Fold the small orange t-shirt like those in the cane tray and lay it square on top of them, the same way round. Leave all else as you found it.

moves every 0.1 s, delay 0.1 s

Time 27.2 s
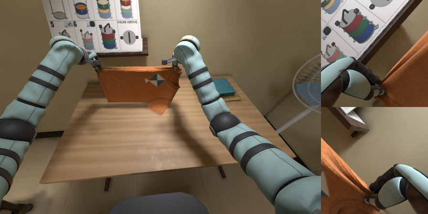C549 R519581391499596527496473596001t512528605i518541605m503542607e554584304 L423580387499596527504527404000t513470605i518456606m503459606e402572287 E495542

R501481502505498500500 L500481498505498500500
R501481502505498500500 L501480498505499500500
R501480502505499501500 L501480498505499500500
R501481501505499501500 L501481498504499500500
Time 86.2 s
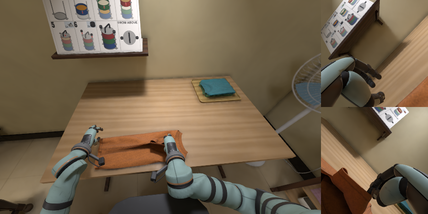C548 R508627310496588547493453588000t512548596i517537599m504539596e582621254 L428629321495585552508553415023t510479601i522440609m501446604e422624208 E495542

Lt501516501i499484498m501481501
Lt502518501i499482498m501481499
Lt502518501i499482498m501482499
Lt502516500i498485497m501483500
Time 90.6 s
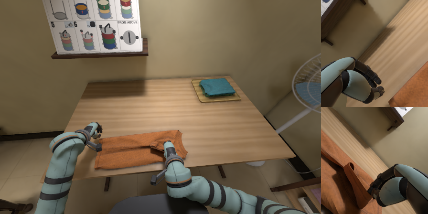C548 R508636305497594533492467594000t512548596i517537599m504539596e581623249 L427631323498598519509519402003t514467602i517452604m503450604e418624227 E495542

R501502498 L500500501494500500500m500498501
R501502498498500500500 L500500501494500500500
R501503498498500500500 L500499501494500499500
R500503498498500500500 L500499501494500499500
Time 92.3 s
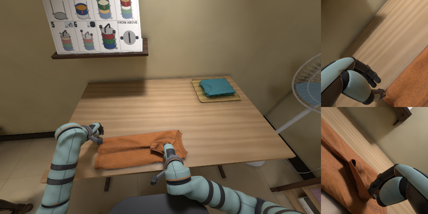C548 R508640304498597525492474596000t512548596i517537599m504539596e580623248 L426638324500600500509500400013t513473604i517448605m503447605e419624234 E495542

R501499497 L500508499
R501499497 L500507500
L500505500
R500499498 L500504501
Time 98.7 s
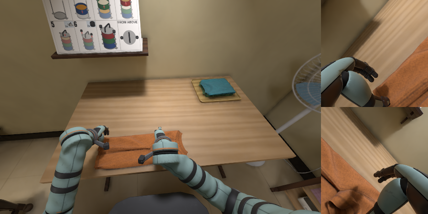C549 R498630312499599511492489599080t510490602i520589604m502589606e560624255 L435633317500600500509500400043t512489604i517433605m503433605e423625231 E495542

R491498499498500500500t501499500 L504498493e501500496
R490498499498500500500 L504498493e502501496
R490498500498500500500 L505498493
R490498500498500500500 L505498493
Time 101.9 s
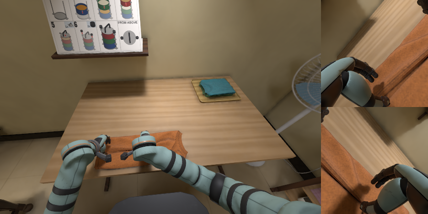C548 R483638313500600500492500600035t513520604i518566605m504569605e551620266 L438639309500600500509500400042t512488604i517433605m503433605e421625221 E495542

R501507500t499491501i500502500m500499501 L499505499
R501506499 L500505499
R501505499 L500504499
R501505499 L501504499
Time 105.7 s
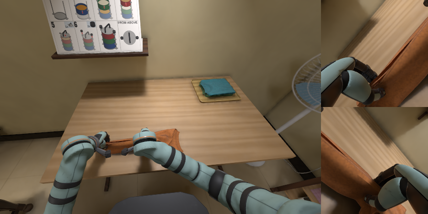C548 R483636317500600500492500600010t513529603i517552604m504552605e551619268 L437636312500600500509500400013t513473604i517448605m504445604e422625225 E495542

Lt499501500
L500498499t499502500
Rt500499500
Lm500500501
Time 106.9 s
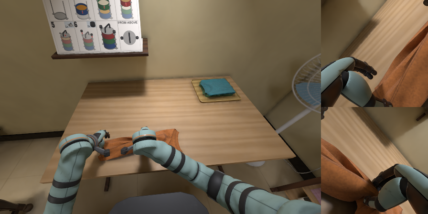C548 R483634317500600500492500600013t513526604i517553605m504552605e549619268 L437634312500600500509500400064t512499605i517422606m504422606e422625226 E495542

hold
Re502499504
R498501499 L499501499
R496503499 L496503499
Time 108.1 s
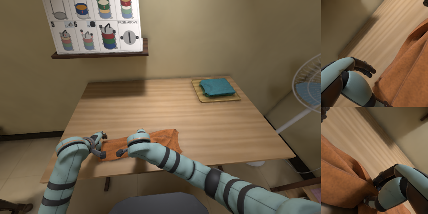C548 R478639316500600500492500600013t513526604i517553604m504552605e547618269 L432639312500600500509500400071t512503605i518419605m504419605e419624223 E495542

R496503498 L495503499
R495503499i500500501m500500501 L495503499
R495504499 L496504499
R495504499 L496503499
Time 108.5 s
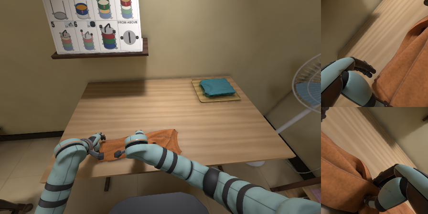C548 R476641316500600500492500600013t513526604i517553605m504552605e546617269 L429641311500600500509500400071t512503605i518419605m504419605e417624221 E495542

L498501499
R500499499
hold
hold
hold
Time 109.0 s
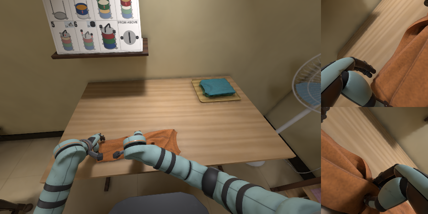C548 R474642316500600500492500600013t513526604i517553605m504552606e545617270 L428642311500600500509500400071t512503605i518419605m504419605e416623220 E495542

R501498499
Rt500491502i501509502m500509502
R501497499t500475502i501524502m500521503
Rt500466499i500530499m500533500
R500497499t500471498i500527497m500526499
Rt500483497m500519497
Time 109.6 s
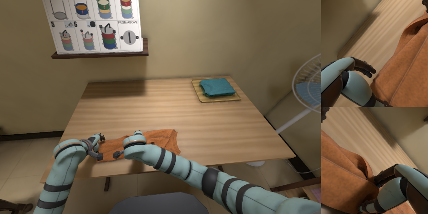C548 R475642316500600500492500600052t513507606i518573608m504571608e545617270 L429642311500600500509500400071t512503605i518419605m504419605e416623220 E495542

R501498500
hold
hold
hold
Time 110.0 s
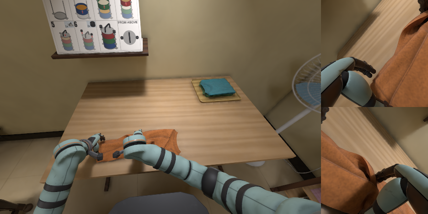C548 R474642316500600500492500600080t513490603i518589604m504589605e545617270 L429642311500600500509500400071t512503605i518419605m504419605e416623220 E495542

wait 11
R502487499e500498503 L499487499e496499505
R504476500e499496507 L498476499
R506474501e499495508 L497473500
R507476501e498497505 L497475500
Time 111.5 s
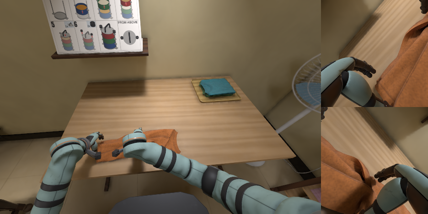C548 R475637316500600500492500600080t513490603i518589604m504589605e545616271 L428638311500600500509500400071t512503605i518419605m504419605e415623222 E495542

R508480501 L497479500
R509484501 L497484500
R510489501 L496490500
R510492502 L496493500
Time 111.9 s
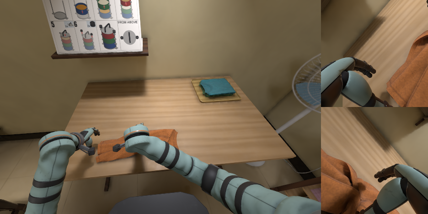C549 R478628317500600500492500600080t513490603i518589604m504589605e544616271 L426629311500600500509500400071t512503605i518419605m504419605e414623227 E495542

R512494502 L496495500
R514495502 L496495500
R516495502 L496495500
R517495503 L495496501
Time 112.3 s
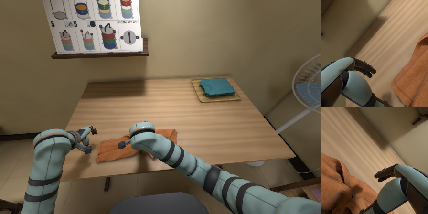C548 R483626318500600500492500600080t513490603i518589604m504589605e547617271 L424627312500600500509500400071t512503605i518419605m504419605e413622228 E495542

R519495503e514501502 L495496501
R521495503 L495496501
R522496504 L494497501
R523496504 L494497501
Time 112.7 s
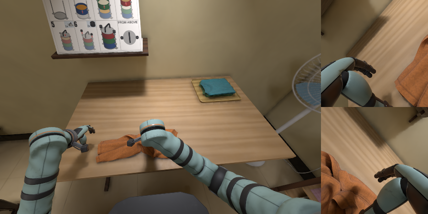C548 R491624320500600500492500600080t513490603i518589604m504589605e552618271 L421626313500600500509500400071t512503605i518419605m504419605e412622229 E495542

R525496504e522499503 L494496501
R526496504e525498505 L494496501
R528497505 L494497501
R529498505 L493498502
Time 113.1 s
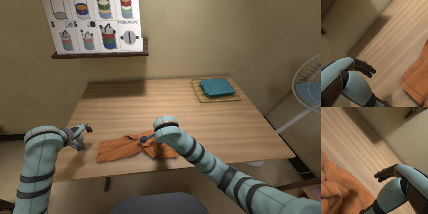C548 R501623322500600500492500600080t513490603i518589604m504589605e561618271 L418625313500600500509500400071t512503605i518419605m504419605e410621229 E495542

R530497505 L493497502
R532497505 L493497501
R533498505e530495498 L492498501
R534498506 L492498502
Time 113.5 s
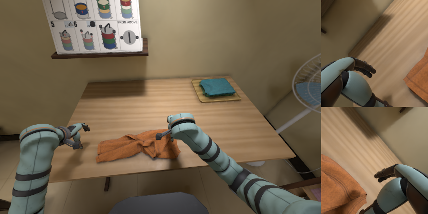C549 R515622324500600500492500600080t513490603i518589604m504589605e572618269 L415625314500600500509500400071t512503605i518419605m504419605e408620230 E495542

R536498506 L492498502
R534498506 L492498502
R522498503 L495498501
hold
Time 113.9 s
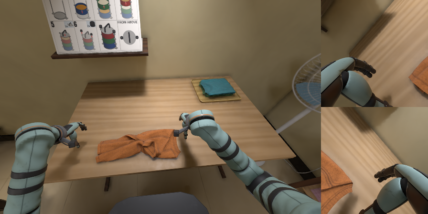C549 R529622327500600500492500600080t513490603i518589604m504589605e585615267 L411625316500600500509500400071t512503605i518419605m504419605e406619230 E495542

R501499500
hold
R499499498t500502501i500495501m500498500 L502499500t500499500i500504500m500502500
R492500494t500508501i500489501m500492500 L510500502t500493500i500509500m500508500
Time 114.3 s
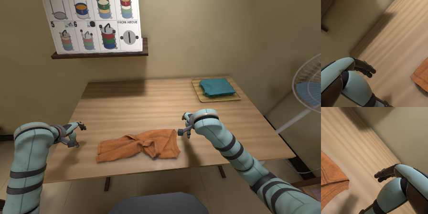C549 R531622328500600500492500600080t513490603i518589604m504589605e587614267 L410625316500600500509500400071t512503605i518419605m504419605e406619230 E495542

R484501490t500511501i500486501m500488500 L517501505t500490500i500513500m500512500
R480501487t500512501i500488500m500488500 L521501507t500490499i500513500m500512499
R480502487i500489500m500488500 L521501507t500491499i500512500m500512499
R481502488t500506499i500489500m500488500 L521501506t500490500i500505500m500507500
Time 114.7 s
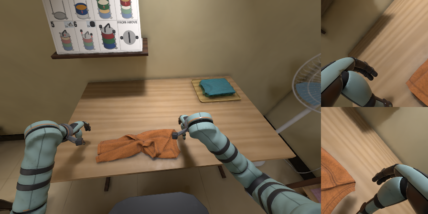C549 R525623324500600500492500600065t513499605i518575606m504579605e581617266 L416626318500600500509500400051t513494605i517431605m504430605e409620233 E495542

R481501488t500503498i500489500m500488500e486504499 L521501506t500491500i500505500m500505500
R481501487t500507499i500495500m500489500e486504499 L521501507t500496500m500504500
R481502487t500510500i500496500m500495500 L522501507t500497500i500502500m500503500
R481502487t500512500m500496500 L522502507i500501500m500501500
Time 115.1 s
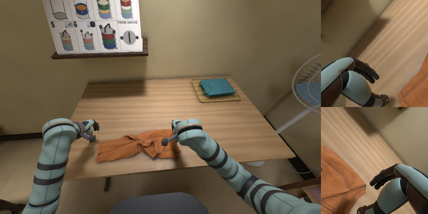C548 R517624319500600500492500600044t513507604i518563606m504565605e575619265 L425627322500600500509500400033t513484604i517439605m504437605e413621237 E495542

R481501488t500502500i500496499 L521501506t501494499i500504499m500502500
R481501488t500501500i500499500 L521501506t500499500i501500500m499500500
R481501487t500500499 L521501507t500496500i500502500m500502500
R481502487t500505499i500498499m500499499e486502498 L521501507t500501500i500498500m500499500
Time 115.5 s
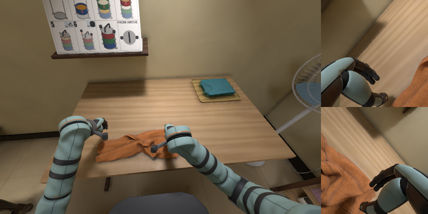C549 R508626314500600500492500600034t513514605i518560605m504561605e567621263 L435628325500600500509500400027t513481604i518442605m503440605e419622241 E495542

R481502487t500502500i500501500m499500500 L521501507i500499500
R481501488t500502500i500499500m500499500 L521501506m500499500
R482501488t500505500i500497500m500498500 L520501506
R489500492t500501500i500501500m500501500 L512500503
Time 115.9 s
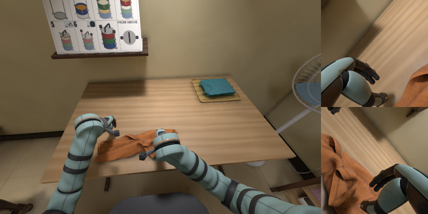C549 R499627309500600500492500600031t513517604i518560605m503560605e560622261 L444629328500600500509500400029t513482604i518440605m503439605e424622245 E495542

Rm500501500 L504499500
hold
Ri500501500
R500500499 L501499499t500498500i500501500m500502500
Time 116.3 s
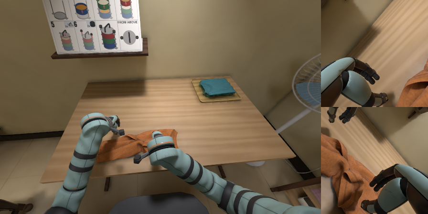C549 R497627307500600500492500600030t513518604i518561605m503560605e557623260 L447630329500600500509500400029t513482604i518440605m503439605e426623246 E495542

R499503495505499501500 L504501499t500496500i500504500m500504500
R498506490510499501500 L508503498m500504500e496499501
R498507489512500501500 L510504498t500500501i500499500m500499500e496499501
R498508490512500501500 L509504498t500496500i500502500m500501500
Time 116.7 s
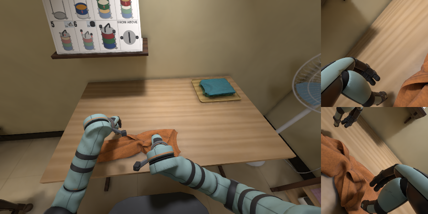C549 R496629305500600510491490599030t513518604i518561605m503560605e562622261 L449631329499600500509500400023t513479604i518443605m503443605e425622246 E495542

R498508490512500501500 L508504498t500499500i500501500m500502500
R498508491511500502500e513496506 L507505498t500498499i500501500m500501500
R498507493511500502500e511495507 L506505498t500494498i500503499m500502499
R498508494511500501500e508496505 L505505499t500499500i499500500m500500501
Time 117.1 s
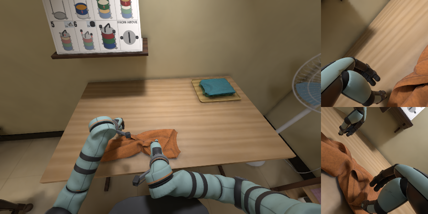C548 R495633302498596528492472596030t513518604i518561605m503561605e568621263 L452634328500600500509500400021t513477604i518444605m503443605e426623245 E495542

R499508495512500501500e506497504 L504506499t500496500i500502500m500501500
R499508496511500501500e505498504 L503506499t500494499i500504500m500502500
R499507497507500501500 L501505499t501491498i500506499m500504499
R500507498503500500500 L500506499t500504501i500498500m500500501
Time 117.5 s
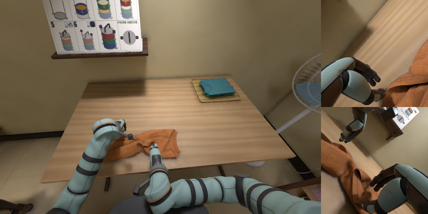C548 R494637301496590543493457590030t513518604i518561605m503561605e571620265 L454637328500600500509500400013t513471603i518447605m503445605e426623245 E495542

R500507499501500500500 L500507499i500496501m500499501
R499507500501500500500 L500507499t499508502m500498500
R499506501 L501507499
R500506501501500500500 L500507499
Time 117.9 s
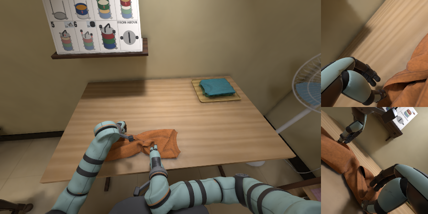C548 R493641301496589545493454589030t513518604i518561605m503561605e571620265 L454641328500600500509500400019t513476604i518444605m503445605e425623243 E495542

R500506501 L500508499
R500506501501500500500 L500508499
R500503501
R500500500
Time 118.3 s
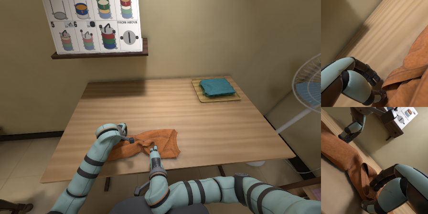C548 R493644302497588547493453588030t513518604i518561605m503561605e571620265 L454645328500600500509500400020t513477605i518444605m503444605e424623242 E495542

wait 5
R500499499
hold
hold
R500498499t500502500i500498500m500497500 Lt500496500i500503500m500502501
Rt500504500i500495500m500495500 L501499499t500494500i500506500m500504501
Rm500495500 L501500498t500494500m500505500
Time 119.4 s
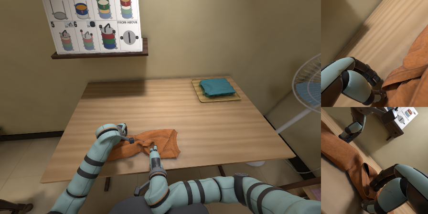C548 R493644302497588547493453588028t513519604i518560605m503559605e571620265 L454644328500600500509500400017t513475605i518445606m503445605e424623242 E495542

R500499500t500504500i500495500m500495500 Lt500494500i500506500m500506500
R500499501t500503500i500495500m500495500 L500499498t500495500i500506500m500506500
Rt500503500i500495500m500495500 Lt500495500i500506500m500506500
Rt500503500i500495500m500495500 L500498498t500494500i500507500m500506500
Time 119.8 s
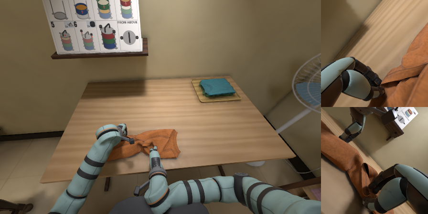C548 R493644302497588547493453588018t513523604i518554605m503553605e571620265 L454645328500600500509500400004t513469605i518452606m503452606e424623242 E495542

Rt500503500i500495500m500495500 Lt500494500i500507499m500506500
Rt500504500i500495500m500495500 Lt500493499i500507498m500506499
Rt500504500i500495500m500495500 Lt500492499i500507498m500507499
Rt500504500i500495500m500494500 L501499499t500491498i499506498m500502499
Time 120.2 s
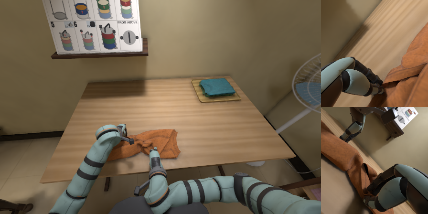C548 R493644302497588547493453588008t513527604i518548605m503547606e571619266 L454645328500600500509500400000t513467606i518455606m503459606e424623241 E495542

Rt500504500i500494500m500494500 Lt501487496i498509497m500502499
Rt500504500i500494499m500494499 Lt501481494i498513495m501504498
Rt500504500i500494498m500495499
Rt500505500i500495498
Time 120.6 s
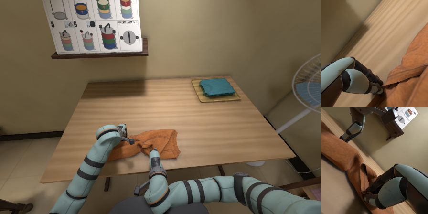C548 R493644302497588547493453588000t513530605i518542606m503541606e571619266 L454645327500600500509500400000t512466606i519456606m504461605e424623241 E495542

Rt500506500 Lt502482494m500504498
Rt500505499i499498499m500499499
Rt500507498m501496499
Rt501511496i499494498m501494498
Rt501514495i499492497m501493497
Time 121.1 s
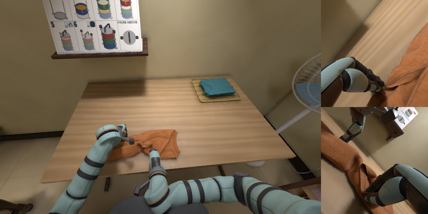C548 R493644302497588547493453588000t513531605i518542605m503541606e571619266 L454645327500600500509500400000t511462605i520459605m504461605e424623241 E495542

hold
hold
R500495500 L500495499
R500490500 L500492500
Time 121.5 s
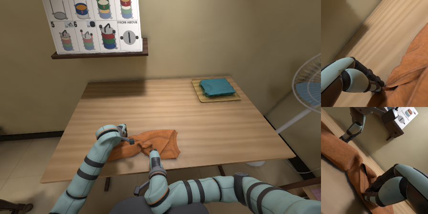C548 R493644302497588547493453588000t514532605i518540605m504540606e571619266 L454645327500600500509500400000t511461605i520459605m504461605e424623241 E495542

R501486501e500498505 L499490501
R501484503 L498488501
R501481504 L498486502
R501479504 L498486502
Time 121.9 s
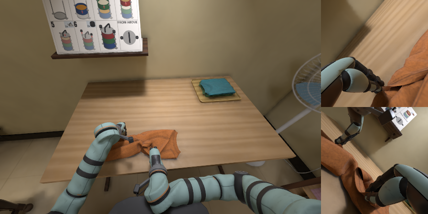C548 R493639303496588546492453588000t514532605i518540605m504540606e571619267 L453641328500600500509500400000t511461605i520459605m504461605e424623243 E495542

R501479506 L497486502
R500480506 L498487503
R500487504 L499492502
hold
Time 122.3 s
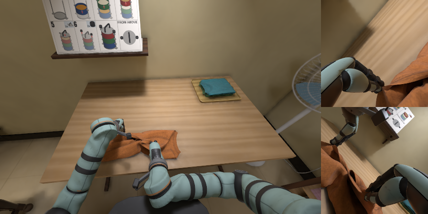C548 R493630306497589546492453588000t514532605i518540605m504540606e570619268 L452636329500600500509500400000t511461605i520459605m504461605e426623245 E495542

hold
hold
R501488504499500500500e499496507 L498494500
R502479510498500500500 L496489502
